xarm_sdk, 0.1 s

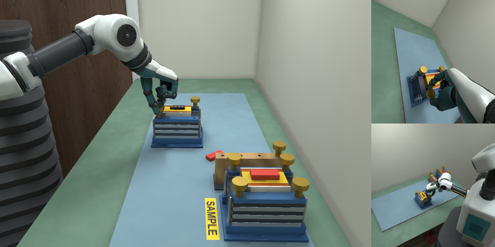R 395 -296 121, 1 0 -100, 97 26 1, 4, tips 4 33 124, 26 59 125, 7 45 70, -10 42 62, -21 40 56. Base. Camera 120 -961 398, 43 80 -41, 88 -47 -1
arm.set_servo_cartesian([394.9, -296.3, 121.3, 179.7, 0.0, 104.8])
arm.set_gripper_position(32)
arm.move_thumb(4.5, 33.3, 124.2)
arm.move_index(26.4, 59.1, 125.0)
arm.move_middle(6.5, 44.7, 69.7)
arm.move_ring(-9.7, 41.8, 62.2)
arm.move_little(-21.1, 40.2, 56.3)
base.move(0.0, 0.0, 0.0)

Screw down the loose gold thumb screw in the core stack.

arm.set_servo_cartesian([394.7, -296.3, 121.2, 179.7, 0.0, 104.8])
arm.set_gripper_position(0)
arm.move_thumb(16.7, 45.0, 121.0)
arm.move_index(20.4, 48.1, 120.0)
arm.move_middle(6.5, 44.6, 68.9)
arm.move_ring(-9.8, 41.8, 62.3)
arm.move_little(-20.8, 40.3, 56.3)
base.move(-0.1, -0.1, 0.0)
